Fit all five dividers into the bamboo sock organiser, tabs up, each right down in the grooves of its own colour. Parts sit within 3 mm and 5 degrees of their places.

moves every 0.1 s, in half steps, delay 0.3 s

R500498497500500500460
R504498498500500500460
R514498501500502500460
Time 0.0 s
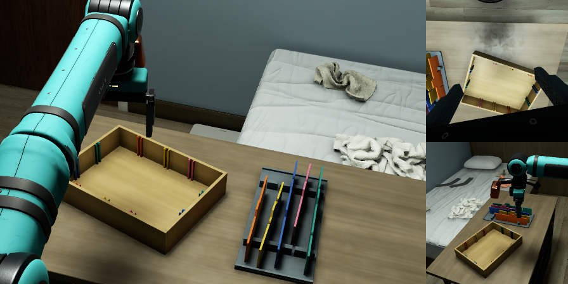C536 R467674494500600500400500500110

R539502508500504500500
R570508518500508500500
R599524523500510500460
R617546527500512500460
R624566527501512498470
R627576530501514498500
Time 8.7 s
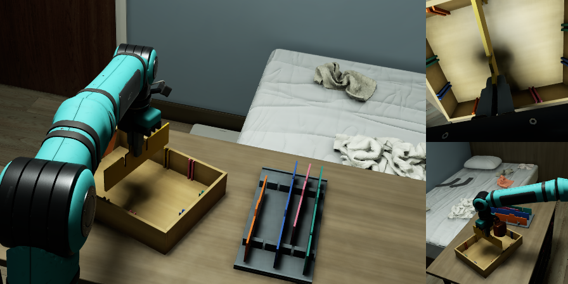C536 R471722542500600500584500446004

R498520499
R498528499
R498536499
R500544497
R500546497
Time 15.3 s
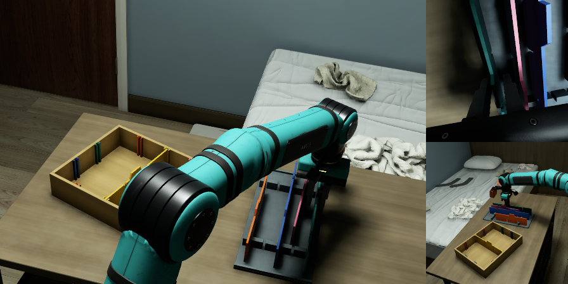C536 R578741527500600500403499524020

R498496499
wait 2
R498478499
R498458499
R498422499
R497398498
R491390498500504500500
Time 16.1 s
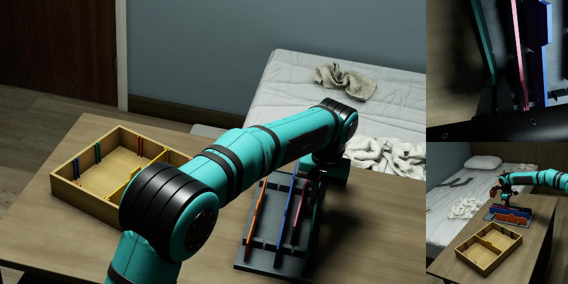C536 R578741527499600500403499524004

R482404501498510499500
R450438509498528499500
R415468514500548500500
R383488519500566500500
R365494523500576500500
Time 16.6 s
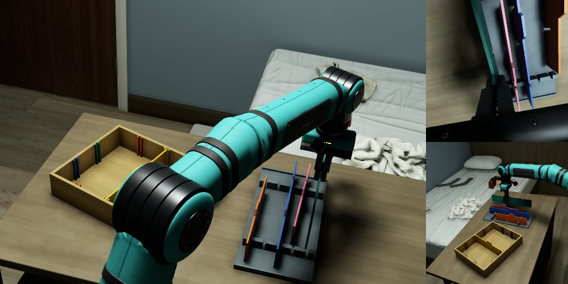C536 R577720528500600500404500527004

R356496524500582500500
R353496524500584500500
R353496524502584501500
R355498525502584501500
R355496525502584501500
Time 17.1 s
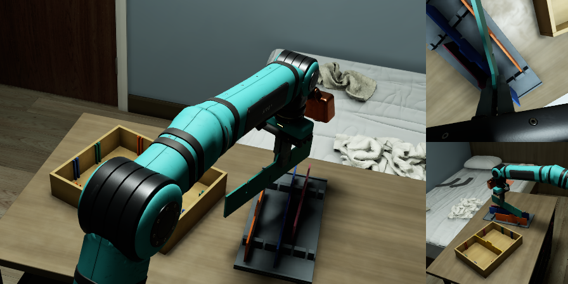C536 R551716533500600500430500572004

R355496525499582502500
R353496524499582502500
R356496524499582502500
R365498523502578501500
R379500521502570501500
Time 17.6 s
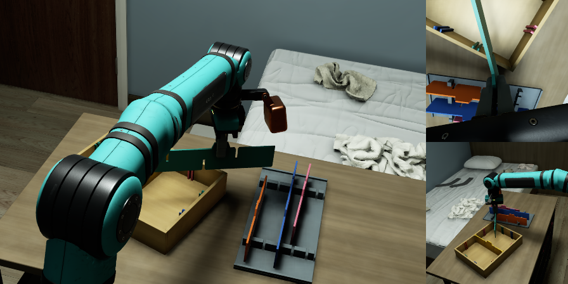C536 R517716539501600500492500600004

R412512514500550503500
R448522507499530502500
R480526502
R493520499
R498510499
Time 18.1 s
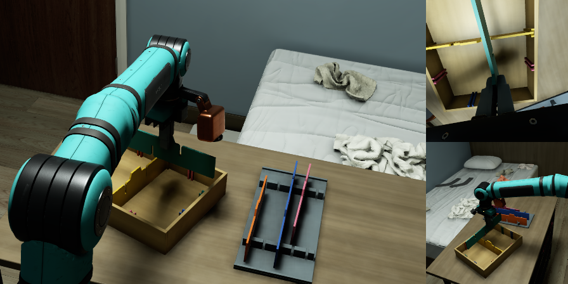C536 R487717544501600500549499587004

hold
hold
hold
R500506497
R500516497
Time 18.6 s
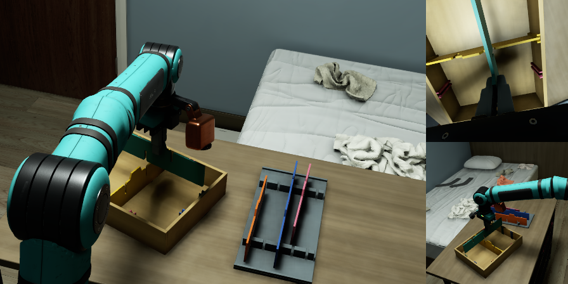C536 R485722545500600500554500584004

R498522499502502501500
R498520499
R498518499
R500520497
R498528499
R498536499
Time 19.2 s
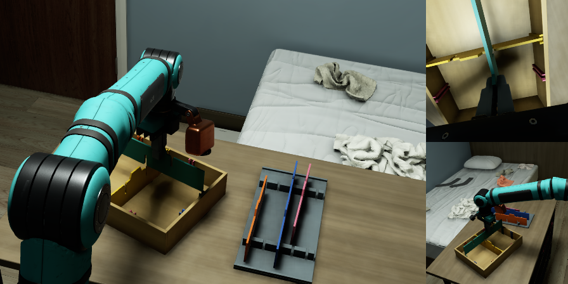C536 R485726545500600500554500584004

R498544499
R500546497
R500542497
R498534499
R498522499
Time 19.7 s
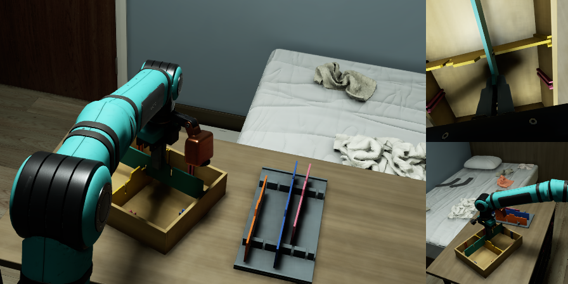C536 R485734545500600500554500584004

R498516499
hold
R498502499500500500500
hold
hold
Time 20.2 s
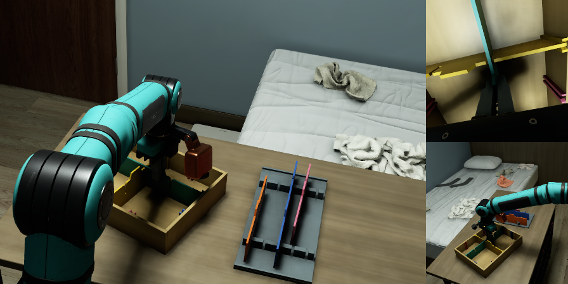C536 R485742545500600500554500584004

R498500499500500500516
R498498499
hold
R500494497
hold
hold
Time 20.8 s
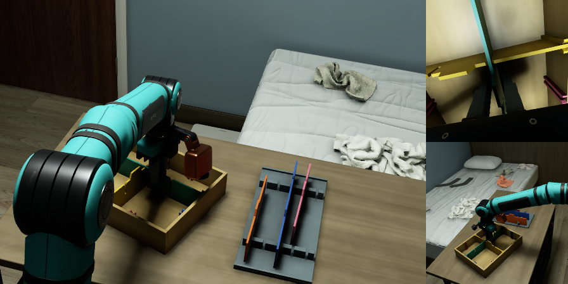C536 R485742545500600500554500584020

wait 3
R498480499
R498460499
R501428498
R508410496500504500500
R531418494500514500500
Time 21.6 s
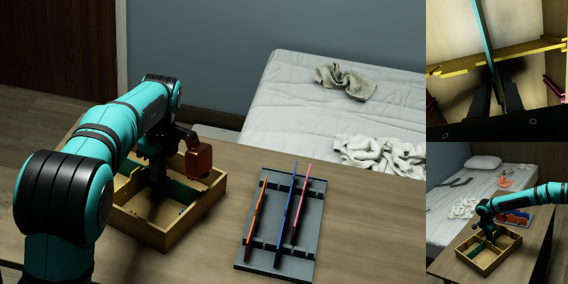C536 R485740545500600500554500584020

R559448490500526500500
R597478488500540500500
R623492483500552500500
R639496483500558500500
R643498481500560500500
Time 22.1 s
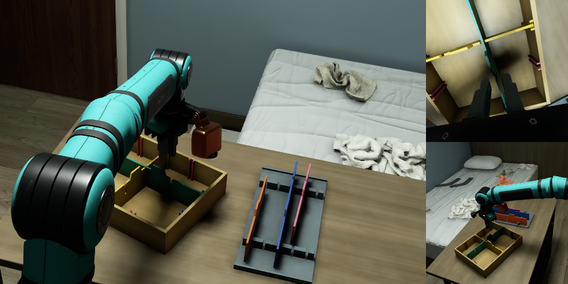C536 R492725544500600500563500577020

R643498481500560500500
R641498480498562499500
R641496480500562497500
R641496480500560497500
R641496480501560498500
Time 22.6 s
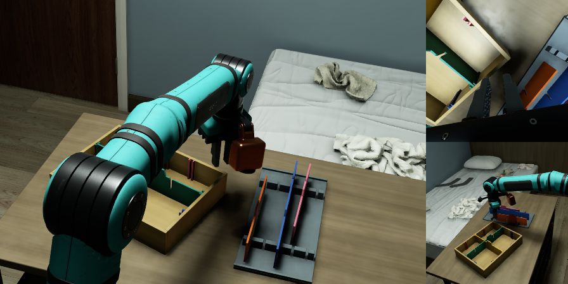C536 R525724540499600500592501540020

R637498482500560500500
R626500483498554499500
R606502485498546499500
R572510490500530497500
R539516493501516498500
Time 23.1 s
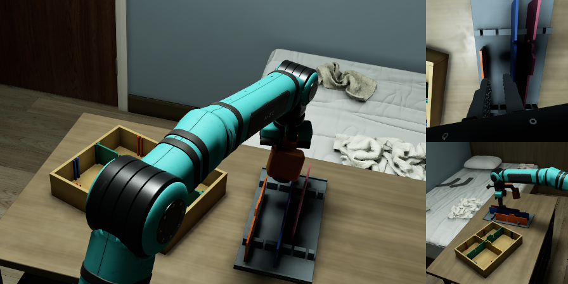C536 R558724535499600500600501491020

R512520497501506498500
R502516497
hold
hold
hold
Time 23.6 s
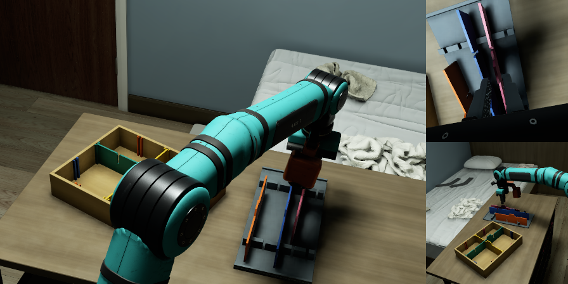C536 R571728534500600500596500472020

R497512500
R497528500
R497546500
R498550499
R497544498
R498532499
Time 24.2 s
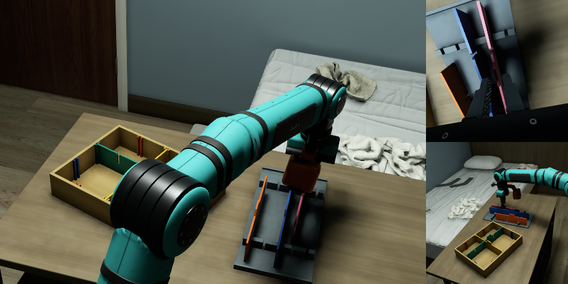C536 R571731534500600500596500472020

hold
R498504499
hold
hold
R498496499500500500480
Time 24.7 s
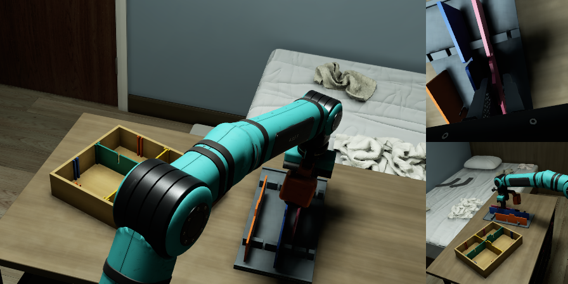C536 R571741534500600500596500472020

hold
hold
hold
hold
hold
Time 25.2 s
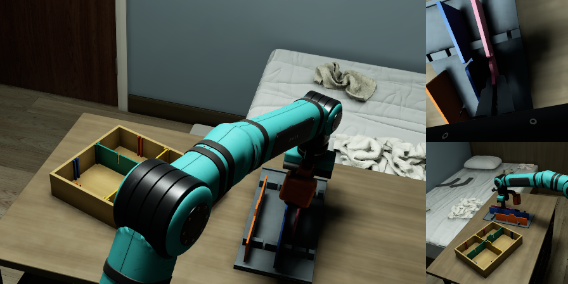C536 R571741534500600500596500472004

R498480499
R498458499
R498424499
R497400498
R494390498500496500500
R485402496500488500500
R461436497500464500500
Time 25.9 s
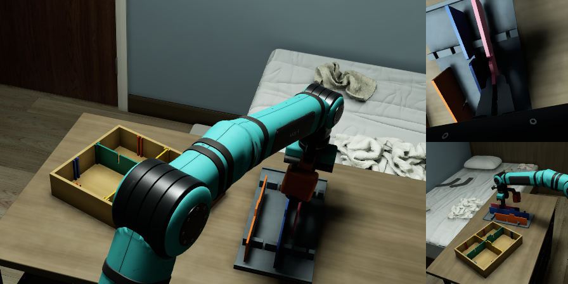C536 R571735534500600500596500472004

R434468496500438500500
R407488495500412500500
R393494494500398500500
R385496493500392500500
R384496495500390500500
